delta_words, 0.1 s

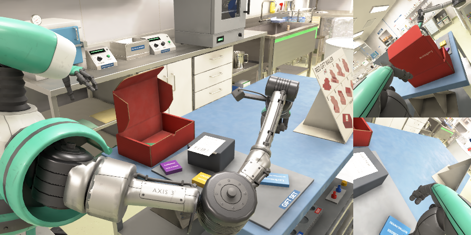R 245 439 831, -1 100 0, 22 0 98, 72, tips 15 3 125, 24 90 125, 7 90 125, -10 40 66, -21 39 60. L -381 397 1204, 39 91 -13, -86 42 29, 96, tips 15 12 123, 23 -104 125, 6 -106 126, -10 -40 66, -22 -39 60. Base. Camera 1424, -1 39 92, 100 3 0

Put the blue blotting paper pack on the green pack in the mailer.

R right 21 near 10 cw 1 open 1t500500500i500500500m500500500l500500499 L tipaway 0t500500501i500499500m500500500r500500500l500500500 B500500500
